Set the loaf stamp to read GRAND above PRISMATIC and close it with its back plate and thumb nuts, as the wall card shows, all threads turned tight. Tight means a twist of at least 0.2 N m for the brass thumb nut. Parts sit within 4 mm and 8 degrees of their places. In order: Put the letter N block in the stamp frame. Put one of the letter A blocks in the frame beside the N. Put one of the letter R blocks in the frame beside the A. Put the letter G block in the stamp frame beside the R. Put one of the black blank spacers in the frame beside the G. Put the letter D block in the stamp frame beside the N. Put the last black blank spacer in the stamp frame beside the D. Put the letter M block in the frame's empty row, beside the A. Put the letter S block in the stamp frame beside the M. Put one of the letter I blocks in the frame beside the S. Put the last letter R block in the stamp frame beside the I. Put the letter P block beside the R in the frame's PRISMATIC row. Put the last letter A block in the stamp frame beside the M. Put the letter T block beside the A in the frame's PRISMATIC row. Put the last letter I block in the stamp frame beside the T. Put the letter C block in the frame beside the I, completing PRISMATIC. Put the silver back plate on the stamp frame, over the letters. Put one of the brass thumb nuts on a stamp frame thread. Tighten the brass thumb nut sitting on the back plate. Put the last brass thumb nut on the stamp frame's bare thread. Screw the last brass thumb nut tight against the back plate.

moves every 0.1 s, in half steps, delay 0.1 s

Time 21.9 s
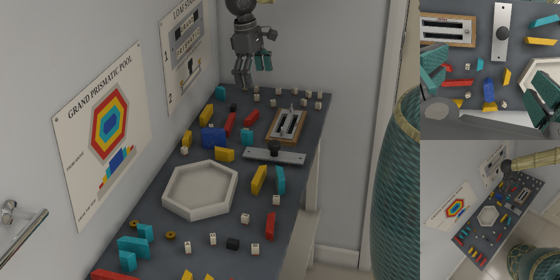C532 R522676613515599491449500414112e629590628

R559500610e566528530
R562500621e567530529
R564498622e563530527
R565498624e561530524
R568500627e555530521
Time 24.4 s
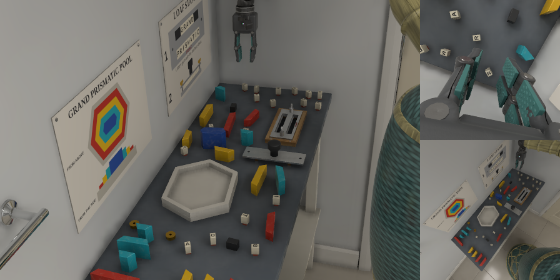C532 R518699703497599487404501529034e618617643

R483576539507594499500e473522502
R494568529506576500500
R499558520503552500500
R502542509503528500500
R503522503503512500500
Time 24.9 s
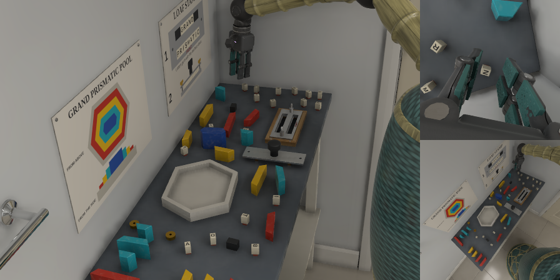C532 R514718711493600494444501583034e609624643

hold
hold
hold
hold
R499506498500498500500
R499514498
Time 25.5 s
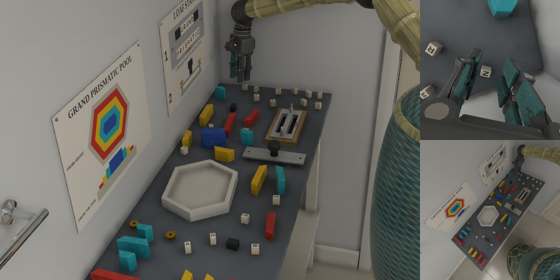C532 R514720711492600495447500585034e609624643

R499530498500496500500
R499540498
R500534497
R499520498
hold
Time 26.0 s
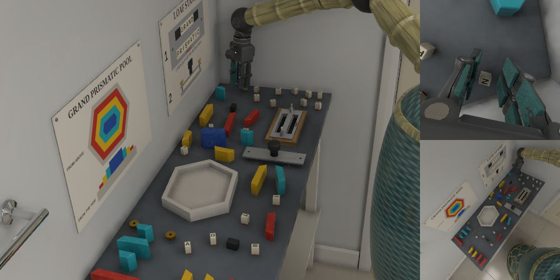C532 R514727711492600494445501583034e607628644

hold
R502500499500500500479
hold
hold
R499498498
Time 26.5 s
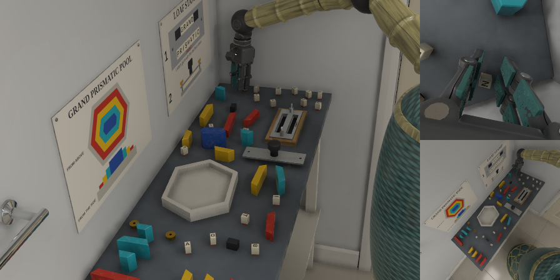C532 R514729711492600494445500583018e607628644

hold
hold
hold
R500490500e506500500
R502476496e510492499
R507450483500496500500e522468494
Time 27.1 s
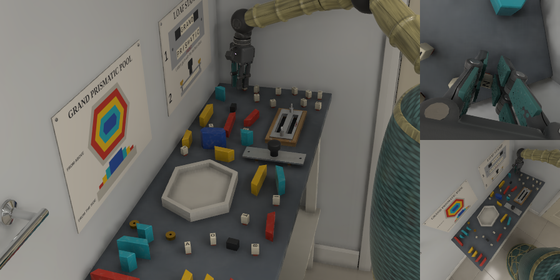C532 R514727711492600494445500583017e608628644

R514426461500488500500e535442488
R529420427500480500500e559420483
R543432397499474498500e578416480
R552458380499468498500e585426482
R554484373499464498500e582440482
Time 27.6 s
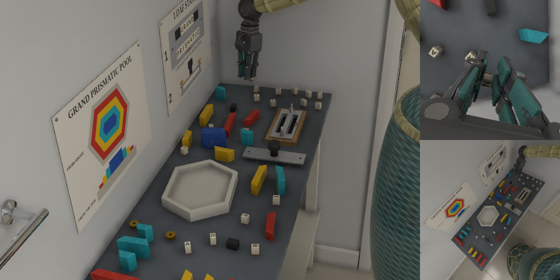C532 R521710693493600494432499573017e621611641

R555498371499464498500e576452484
R556500369497464497500e571460484
R556508369496464498500e562468486
R554520373496466498500e553478488
R546536388499470498500e537490494
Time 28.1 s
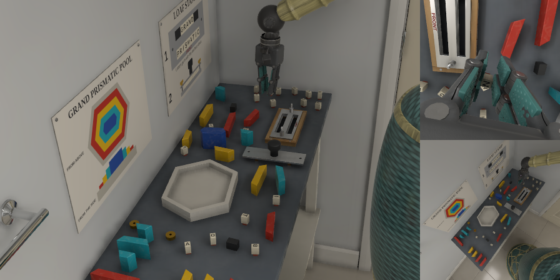C532 R536710658495600492411499546017e642597636

R537546412499476498500
R522538446497486500500
R510522475497494500500
R503510492
hold
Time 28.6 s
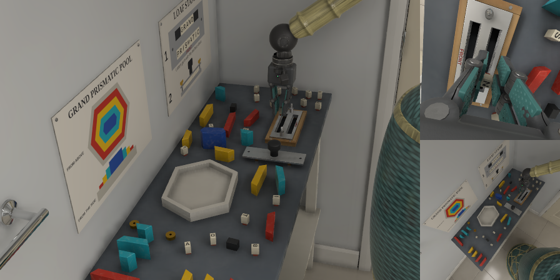C532 R543718642496600491405500533017e647596635

hold
hold
R499502498
R496506495
R496508493
R499508496
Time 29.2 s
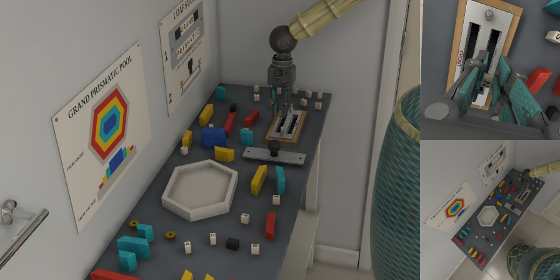C532 R543719641496600491405500533017e646596635

R502508499
R500510500
R500510500
R500510500
R499510498
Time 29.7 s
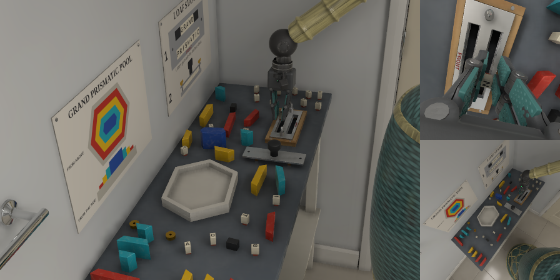C532 R543722641496600491405500533017e645597635

R499510498e497508505
R500510500e497508505
R500510500e495506504
R499508498e494504502
R499512498e495506504
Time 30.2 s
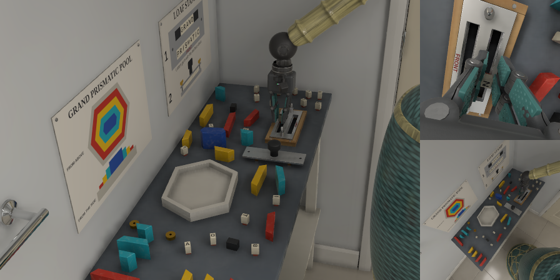C532 R543724641496600491406500533017e644598636

R498500501500500500500
R500500500
hold
hold
R499500498
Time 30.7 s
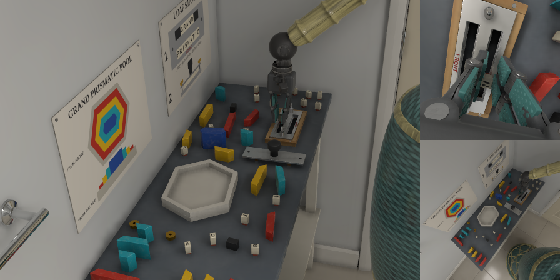C532 R543725641496600491406499533017e644598636

hold
hold
R500492500
R502482499
R500482497499498498500
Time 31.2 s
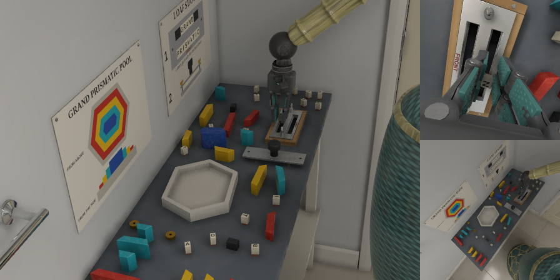C532 R543723641496600491406499533017e644597636

hold
R498498501500500500500
R500500500
hold
R499502498
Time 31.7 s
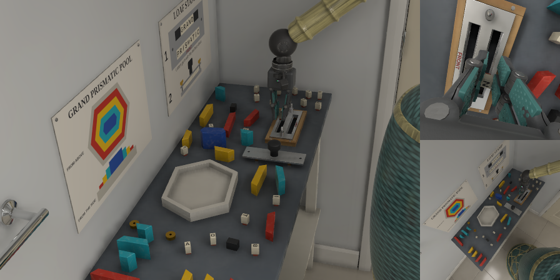C532 R543722641497600491405500532017e645597635

R498508501
R500510500
R500510500
R500510500
R500510500
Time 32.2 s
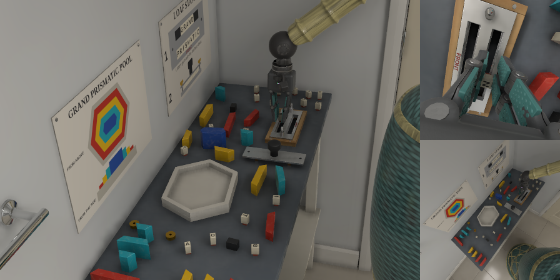C532 R543724641497600491405500532017e644597636

R500510500
R500500500
hold
R500500500
hold
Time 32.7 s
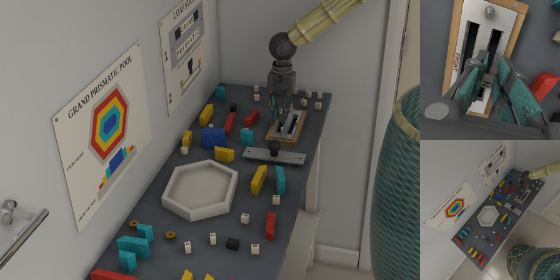C532 R543725641497600491405500532017e643597636

hold
hold
R500488497
R500478497
hold
R500494500
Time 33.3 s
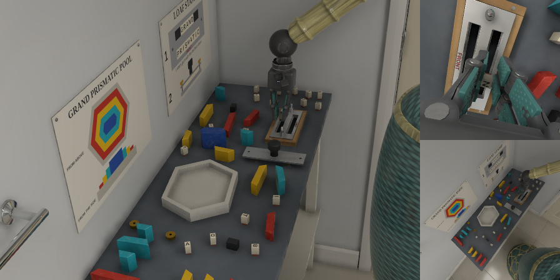C532 R543722641497600491405500532017e644596635

hold
hold
R499500498
R500504500
R498508501
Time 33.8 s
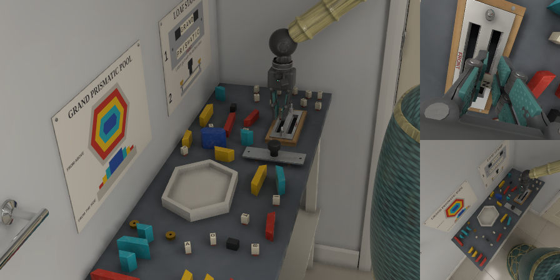C532 R543722641497600491405500532017e644596635

R498510501
R500510500
R502510499
R502510499
R499510498
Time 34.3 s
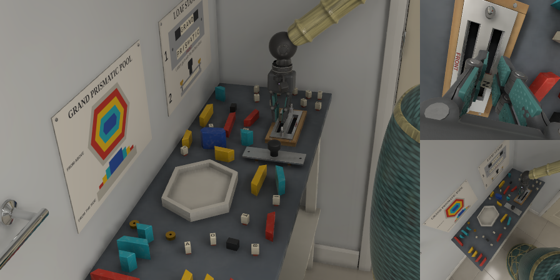C532 R543725641497600491405500532017e643597635

R500500500
hold
hold
R499500498
hold
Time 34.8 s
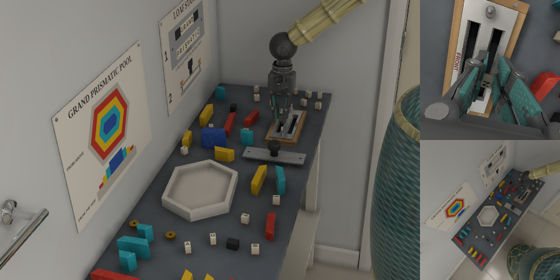C532 R543725641497600491405500532017e643597635

hold
R500488500
R502478499
hold
R499494498
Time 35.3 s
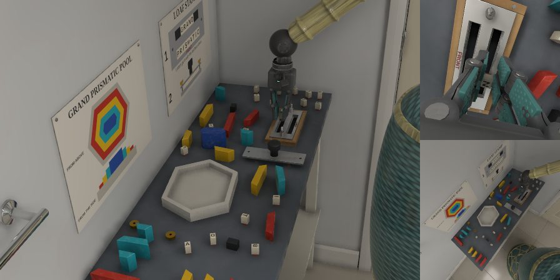C532 R543722641497600491405500532017e644596635

hold
hold
R502500499
R502504499
R501508502
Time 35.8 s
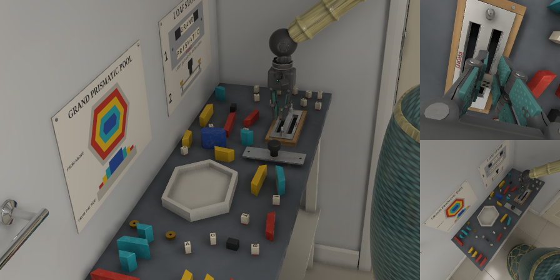C532 R543722641497600491405500532017e644595634

R501510502
R500510500
R499510498
R499510498
R500510500
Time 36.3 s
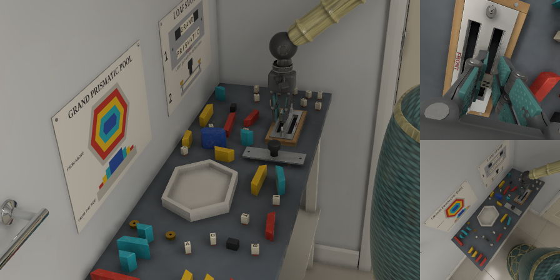C532 R544725642497600491405500532017e643596635

R500500500
hold
hold
hold
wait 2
R499492498
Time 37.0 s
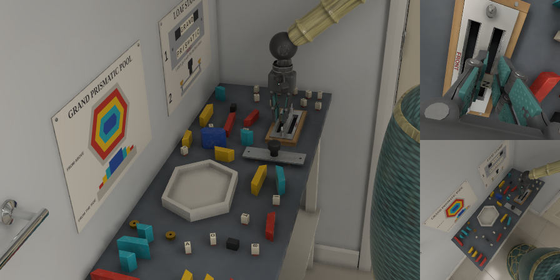C532 R544725642497600491405500532017e643596635

R500480500
R501458504
R506438513e532486491
R517438541e546496498
R528454571e546510508
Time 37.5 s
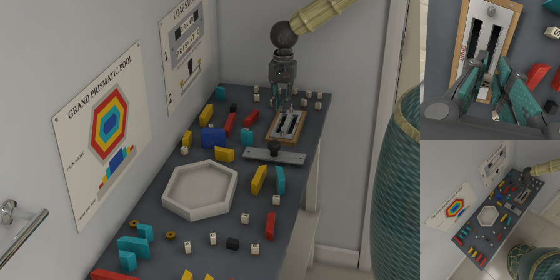C532 R545714644496600491405499532017e647593633

R537490598e538528520
R539524606e526540527
R534552595e513546531
R526564573e501542528
R517562541e491532521
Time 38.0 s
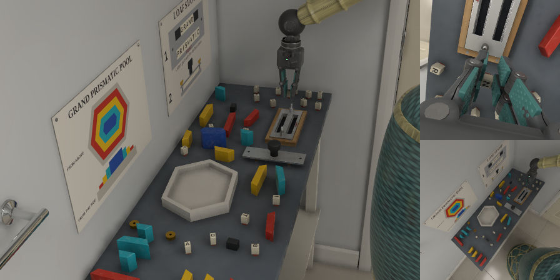C532 R554718669497599490405500532017e656602639

R506552516e488522513
R501534502e491514508
R499518498
hold
hold
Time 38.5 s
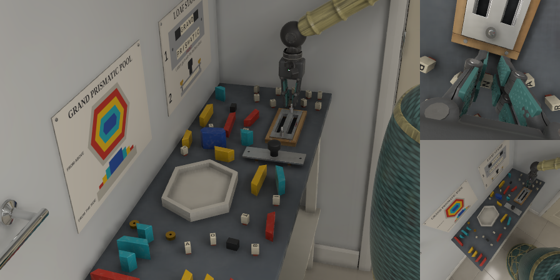C532 R555728673497600491405500532017e654607642

hold
R500500497500500500512
hold
hold
hold
R500490500
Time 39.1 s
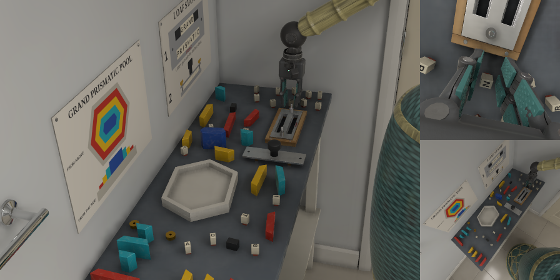C532 R556728673497600491405500532029e654607642

R500478500
R500464500491500502500
R501450504475500508500
R502456509468500512505e547548523
R504478507468500512500
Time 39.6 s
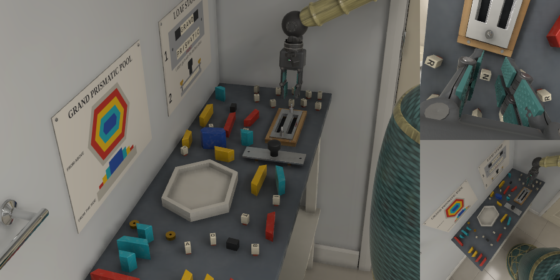C532 R556719674493598480405499532029e659608643

R501494504477500507500
R498498501490500504500
hold
hold
hold
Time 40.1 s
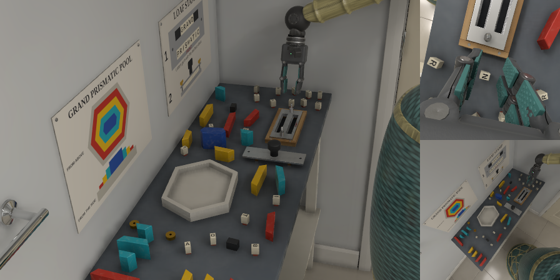C532 R556717675488594467405499532034e664616646

hold
hold
hold
R499506496
R497516497
R497530497499502498500
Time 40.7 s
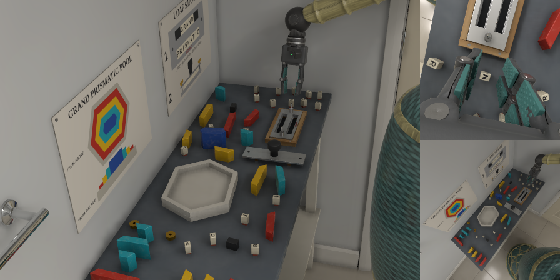C532 R556719675488594467405499532034e664616646

R497540497
R499534498
R502520499
Re505508503
hold
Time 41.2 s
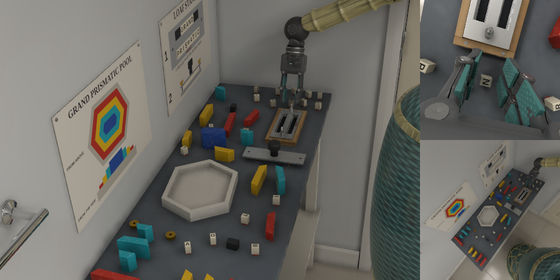C532 R556726674488594467406500533034e661619648

hold
R497500500501500502479
hold
hold
hold
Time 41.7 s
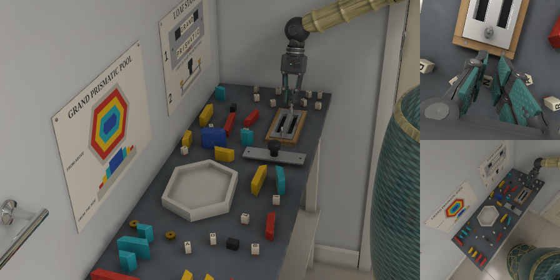C532 R556727674488594467406499533017e662620648

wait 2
R500488497
R498474494
R492446478
R483424453e510462481
R468428417e502456477
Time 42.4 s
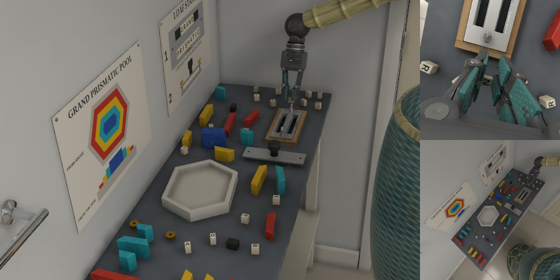C532 R555721673487594467406499533017e663616646

R458454388e484456479
R457500386499498498500e470470487
R463534402e462488496
R477538440e473502502
R491524474
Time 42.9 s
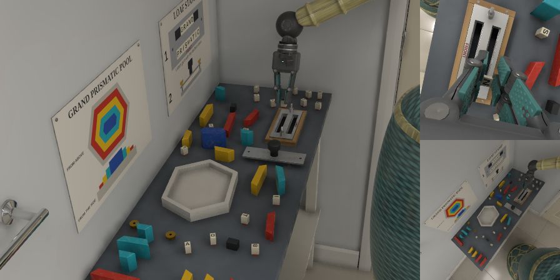C532 R545714647489594468405500532017e658607642

R498510491
hold
R499500498
hold
hold
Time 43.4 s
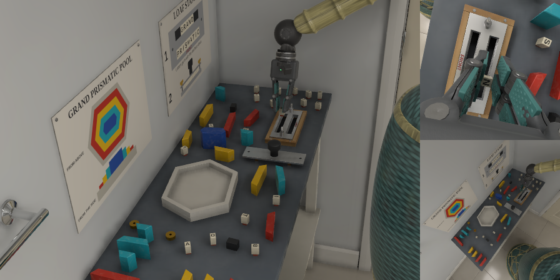C532 R544717643488594467405500533017e656607642

R500504500
R502508499
R500510497
R499510498
R500508500
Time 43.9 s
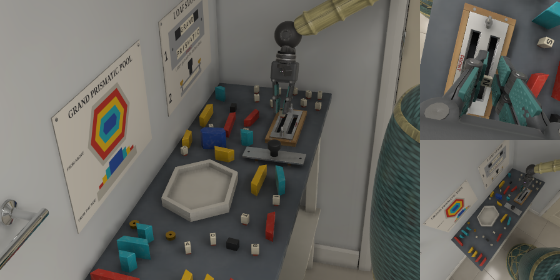C532 R544719643488594467405500533017e656608643

R500508500
R500510500
R499510498
R500510497
R500510497
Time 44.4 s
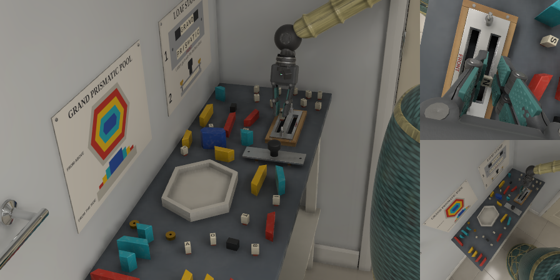C532 R544721643488594467405500533017e655609643

R500510500
R500510500
R500510500
R499508498
R499508498
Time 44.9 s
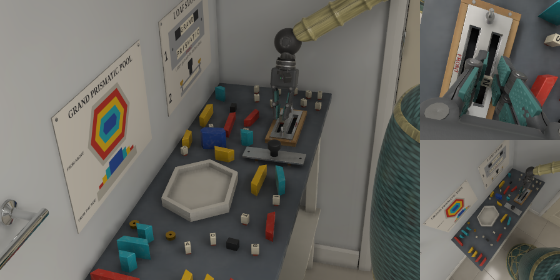C532 R544724643488594467405500533017e654610644

R499508498
R500506500
hold
hold
R500500500
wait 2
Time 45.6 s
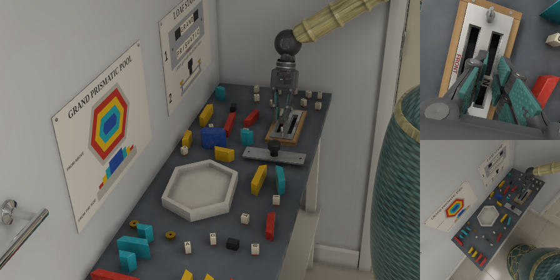C532 R544725643488594467405500533017e653610644

hold
R499500498500500500510
R499500498500500500507
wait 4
R500498500
R500492500
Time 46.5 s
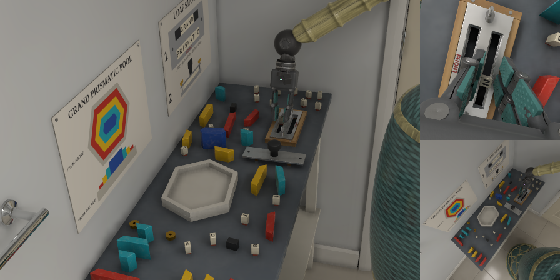C532 R544725643488594467405500533024e653610644

R500478503500498500500
R499454511498494501500
R496438532496484501510e510504502
R495442565490468501500e495528515
R492462594486456502500e467548526
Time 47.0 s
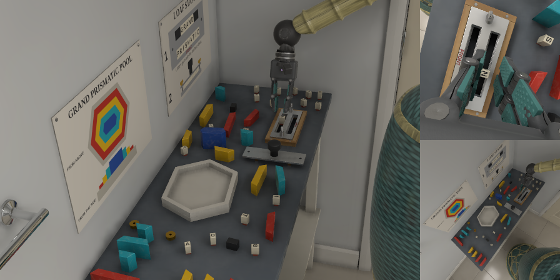C532 R544716646489593465404499527025e655609643

R489484613483446502500e436558529
R489502610483446499500e416564528
R491520587487458498500
R494530558492472499500
R498524525497484500500
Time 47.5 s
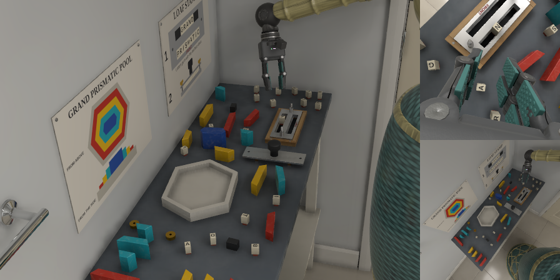C532 R542713674507587451401499484034e640623650

R498516507
hold
R499502498
hold
hold
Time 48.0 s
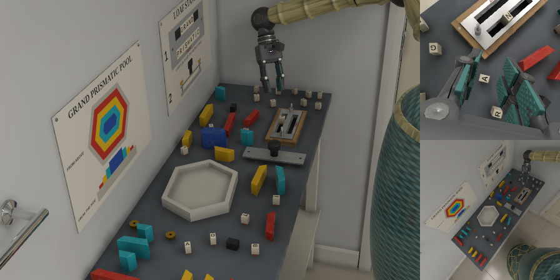C532 R541717677511586451403499477034e635627651

R500504500
R499514498
R500530497500502500500
R500540497
R500532500
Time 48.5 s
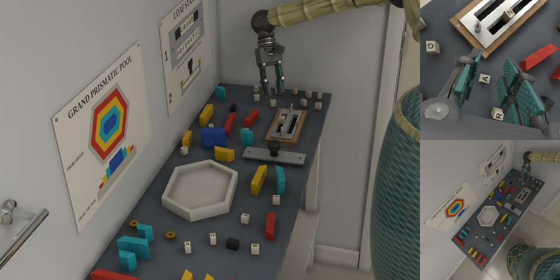C532 R541720677510586451403499478034e635628651

R500518500
R499506498
hold
hold
R502500499500500500478
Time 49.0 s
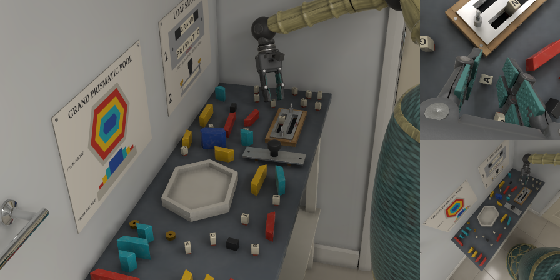C532 R541725677510586451402499478034e634630652

hold
hold
hold
hold
hold
R499490498
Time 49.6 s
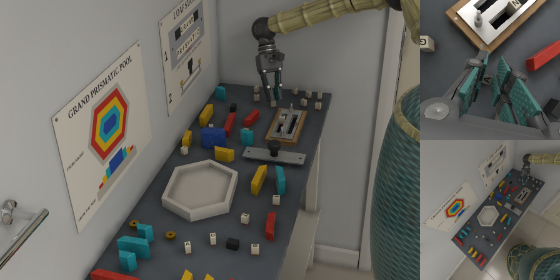C532 R542725677510586451402499478017e634630652

R499476498500498500500e504496499
R500450494500488500500e503484495
R501428486500472500500e495470488
R503422473502446499500e480462483
R504434462500424497500e467464481
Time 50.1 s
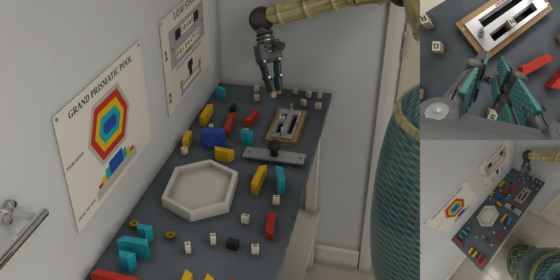C532 R542713675517587453407498463017e635626650

R505460456500410497500e465468480
R505484456500402497500e469474482
R506494458499400498500e477476486
R505498456499400498500e488474486
R504500456500400500500e499472487
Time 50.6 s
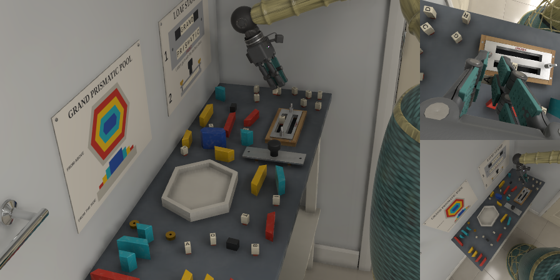C532 R544706664547587483469498405017e628618646

R503500455500402500500e511472488
R503498458500402500500e521474490
R503500458500402500500e530478492
R502508456500402500500e538486498
R500520457500406500500e542494503
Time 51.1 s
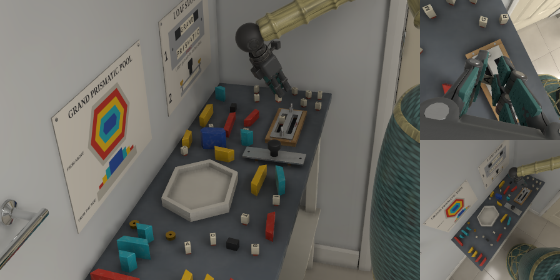C532 R544706652541587528559499419017e631611643

R500534463500418500500e539506508
R501544470498434501500e533516511
R501536483498460501500e521514509
R501522492498482501500e508510506
R499510496
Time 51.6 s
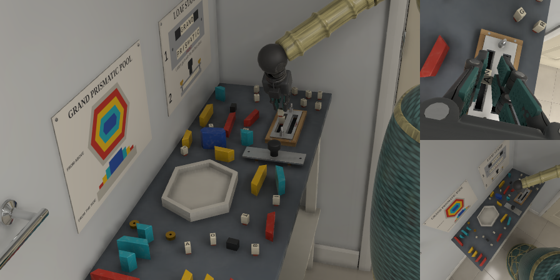C532 R545715645517587546594499467017e640612644

hold
hold
hold
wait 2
R502504499
R503508500
